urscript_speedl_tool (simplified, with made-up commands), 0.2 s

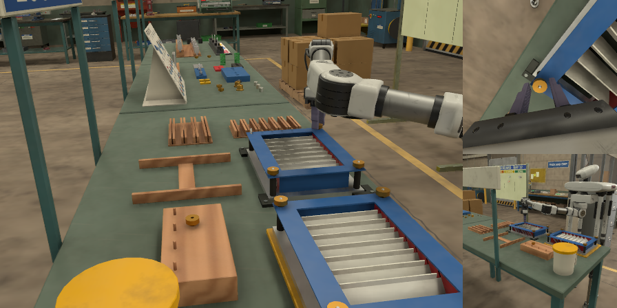R 258 403 1301, 0 100 0, -54 0 -84, 38. Base. Camera 488, -1 36 93, 100 3 0

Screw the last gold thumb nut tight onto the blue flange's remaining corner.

speedl(in_tool([0.001, 0.107, -0.079, 0.00, 0.00, -0.20]), a=5)
rq_move(167)
set_base([0.000, 0.000, 0.00])
